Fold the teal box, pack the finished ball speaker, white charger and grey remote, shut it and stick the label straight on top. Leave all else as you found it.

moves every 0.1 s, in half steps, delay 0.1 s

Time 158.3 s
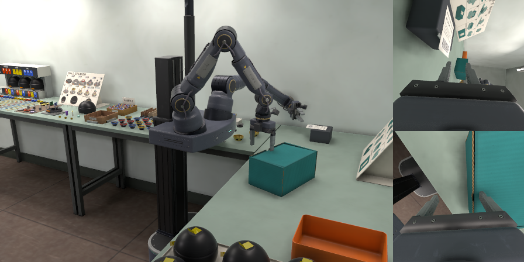C517 R573641632501600499568499426100e528518627 L658642763517519403498402480034e585589801

hold
R500484500 L502514502502494502500
R500464498 L506532503501488504500
R500440492 L508546502501482506500
R503428476500500500460 L513550498503480507500
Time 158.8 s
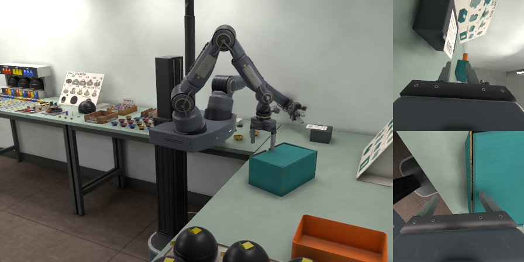C517 R573638632500600500568499426100e525517627 L659646764521520404501402480034e584590801

R513444445500500500460 L520534492503486505500
R524466419500500500460 L527514485502494502500
R528478406 L528502483
R529478404500500502500 L523500486500498500466
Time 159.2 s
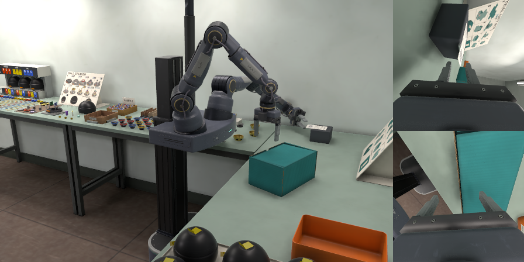C517 R576626622501600500568499426100e518514622 L663653762529522407507403479034e585594800

R526478409 L512498492
R524480417500500500460
R516486436500502500460
R511490455500502500464
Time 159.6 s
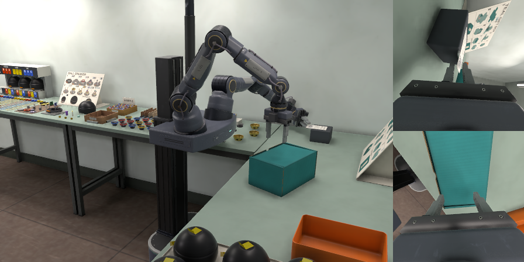C517 R583622603499600500568501426064e520518614 L667654761530522407507403479011e587596798

R504494478
R501498494
hold
L496504501
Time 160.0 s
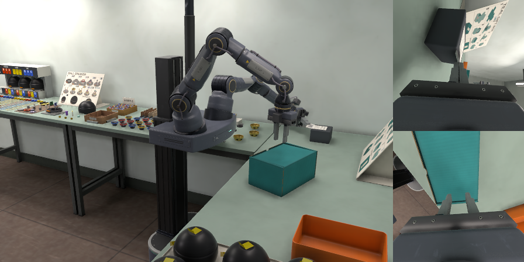C517 R585621597499600500567501426028e521520612 L667653760530521407506402480000e587596798

L493494503
L489480504
L484466507
L484458507
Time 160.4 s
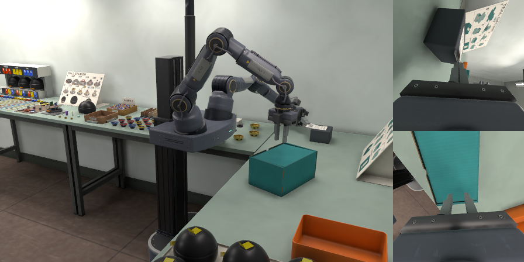C517 R585621597499600500567501426028e521520612 L666651760530521407507402480000e586594799

L485454501
L485448495
L481436490
L478428486
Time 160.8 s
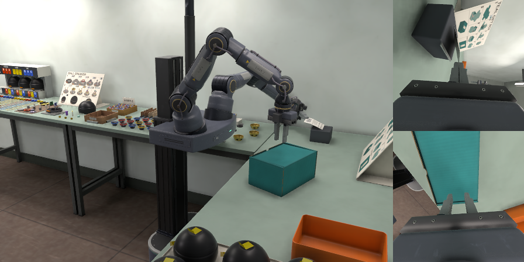C517 R585621597499600500567501426028e521520612 L664642761530522407507402479000e582584802

L482438486
L488454490
L493478495
L496490499
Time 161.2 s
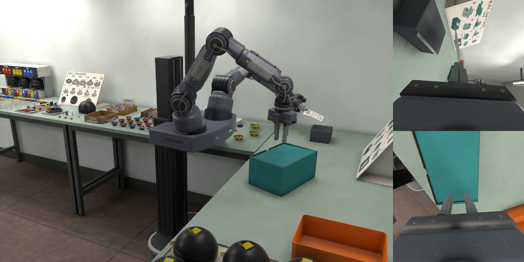C517 R585621597499600500567501426028e521520612 L661630759530522407507403479000e578572804

hold
hold
hold
hold
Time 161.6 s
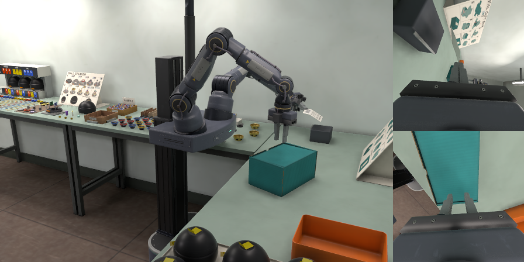C517 R585621597499600500567501426028e521520612 L660629759530522407507403479000e578572804

R496500497
hold
hold
hold
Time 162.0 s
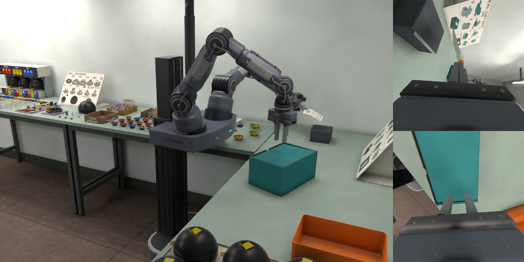C517 R585621596499600500567501426028e521520612 L660629759530522407507403479000e578572804

L489492484500502500500
L479486463
L465476436500504502500
L454470420499506504500
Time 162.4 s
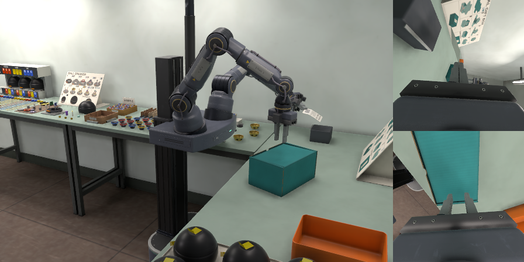C517 R585621596499600500567501426028e521520612 L658627755529522407507402479000e577569804

L450468411499506504500e482456497
L447470406499506504500e485460495
L445472402499506504500e491466492
L447472402499506504500
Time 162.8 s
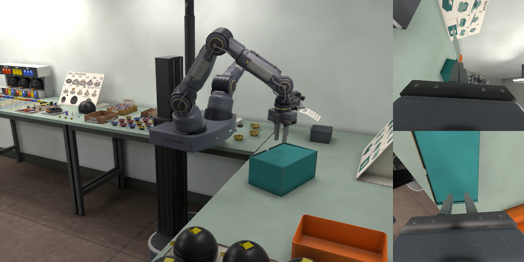C517 R585621596499600500567501426028e521520612 L649621736525522406509403479000e574560803

L447474402499508504500
L445478402499508504500
L445482404499506504500
L445484402497506504500
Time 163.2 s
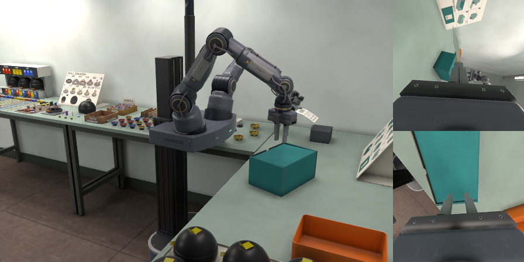C517 R585621596499600500567501426028e521520612 L637616712519523404511403479000e574554800

L446484400497508504500
L447488402499508504500
L446492400499506504500
L445496402499506504500
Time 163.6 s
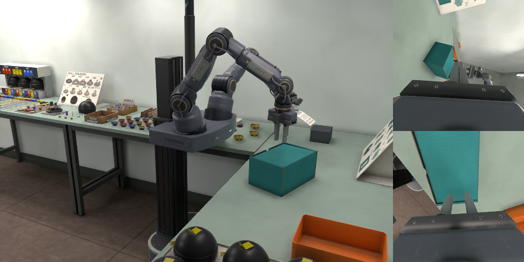C517 R585621596499600500567501426028e521520612 L626614690513522403513403480000e578554798

L445498402499506504500
L445500402499506504500
L445502402499506504500
L444504400499508504500
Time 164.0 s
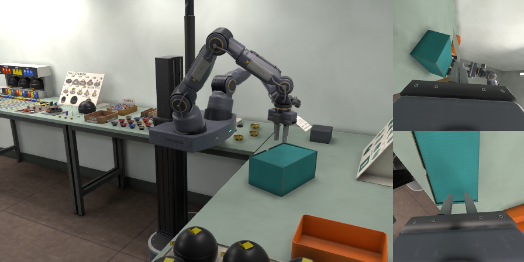C517 R585621596499600500567501426028e521520612 L615614668508522403515403480000e589565794

L447508402499506504500
L447512402499506504500
L445514402501506504500
L445516402502506502500
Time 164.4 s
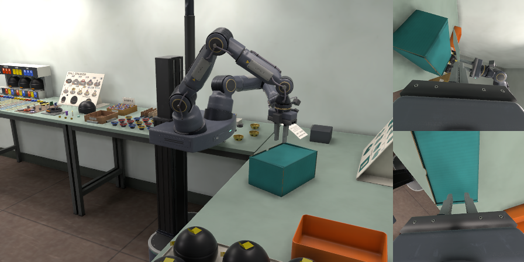C517 R585621596499600500567501426028e521520612 L604616647502521402518404480000e602589784

L445518404500506502500
R500498502 L449522407499506504500
R510496512500498498500 L451528415499506504500
R526496525 L458536433500504502500
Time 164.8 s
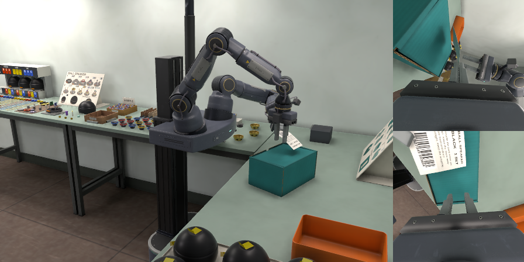C517 R585621597499600500567501426028e521520612 L593621626497521402519404479000e610611762

R546494546498498500500 L466548463500502502500e482568458
R559492556498496500500 L477556494e473558493
R551492551 L486550510e475540512
R536496535 L490540510e481526513
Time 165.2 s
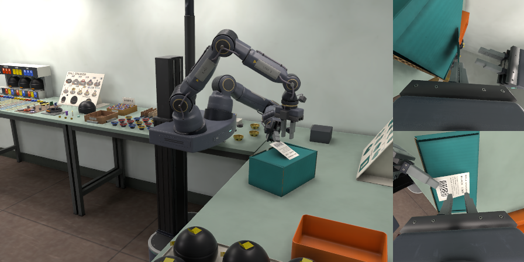C517 R595620606500600500569500428028e526522616 L587631619495521402520404479000e606626752

R515498517 L493528507e488516510
L495522505e491512506
L495512503e495506503
Le500500502
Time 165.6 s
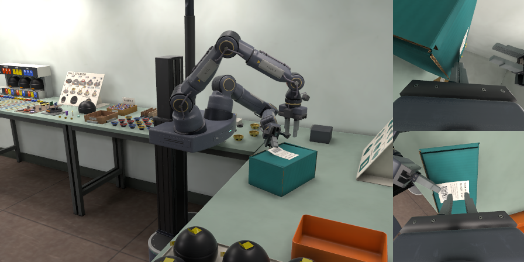C517 R599619609500600500569500428028e530523618 L586638620496521402520404479000e603631754

hold
hold
R494514497
R489534492
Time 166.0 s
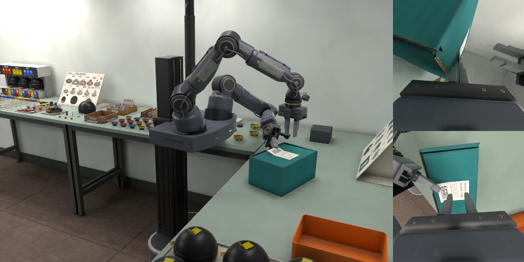C517 R599619609500600500569499428028e530523618 L586638620496521402520404479000e603631755

R482558486
R481568484
R482562486
R487544491
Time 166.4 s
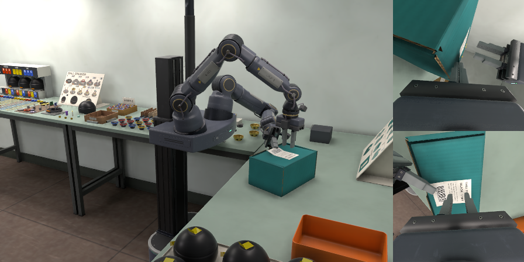C517 R596632607500600500569500428028e532526616 L586638620496521402520404479000e603631755

R493532497
R496526499
R498522500502500500500
R498518502 L495498503500502500516
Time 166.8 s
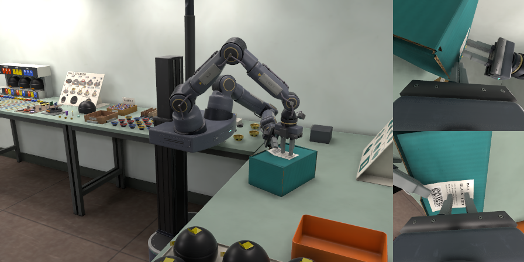C517 R595639606500600500569500428028e535529614 L586638620496521402520404479000e603631755

R498510502 L497496504
hold
R498510502498500498500 L496492501
R498510502497500495500 L495494503
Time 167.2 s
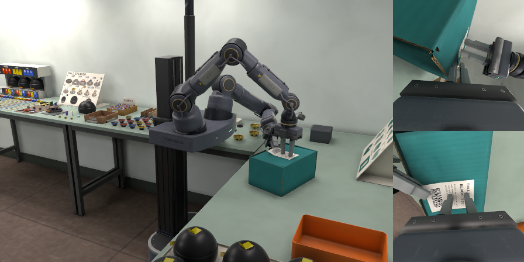C517 R595640606500600500569500428028e535530614 L586637620495520402519404480013e603630754

R498510502495500495500 L495498505
R498510502495500495500 L495494507
R498508502495500495500 L497496518
R498508502495498495500 L499494528502500500500
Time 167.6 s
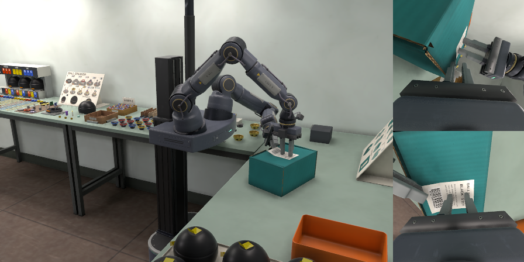C517 R595640606504600497569495428028e535529615 L586636621495520402520404479016e603630755

L501492537
R498506502 L502490541
R498492502 L503482549
R495478505500500500500 L503472560
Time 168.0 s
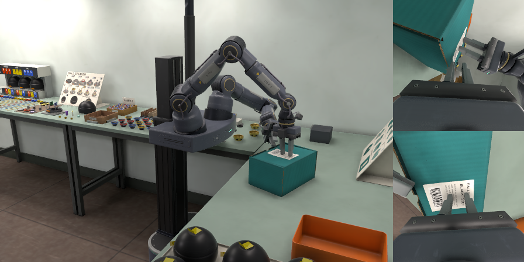C517 R595640606505600495569493428028e535528616 L587634630495521402520404478016e603625762

R480470521502500500500 L501460569
R465476536504500503500 L500454575500500500540
R467492534504500503500 L500460563500500500540
R477510522504500503500 L500472541500500500540
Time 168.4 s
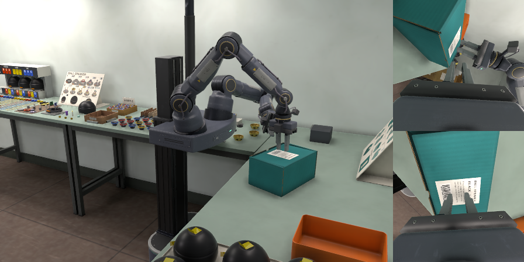C517 R590636611504600496569495428028e531524617 L587626645495521402520404478016e601612777

R488522510e511506506 L501486516500500500540
R495524503 L499496504500500500540
R498520500 L496498499498500500537
R496516499 L496498499
